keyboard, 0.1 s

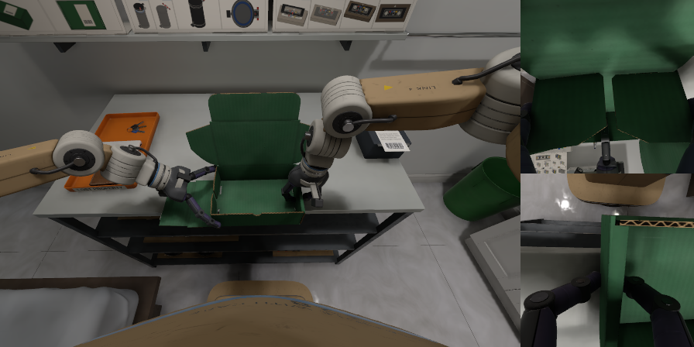R 102 505 273, -10 99 0, -99 -10 -2, 3, tips 0 -12 142, 0 8 142. L -112 494 277, 74 67 5, -4 -3 100, 126, tips 0 87 137, 0 -81 142. Base. Head 0 54. Camera 1312, 0 81 58, 100 0 0

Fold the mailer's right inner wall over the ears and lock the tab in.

R> x3
